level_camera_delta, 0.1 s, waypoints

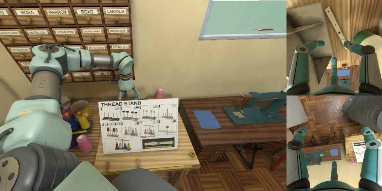R 454 131 -20, 0 100 0, -82 0 57, 142, tips 0 -82 147, 71 41 147, -71 41 147. L -93 483 537, 0 100 0, -41 0 91, 58, tips 0 37 147, 32 -19 147, -32 -18 146. Base. Camera 1536, 0 65 76, 100 0 0

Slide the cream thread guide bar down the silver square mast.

R499500500m500500500 L500526501500500500499t500500500i500500500m500500500 B500500500
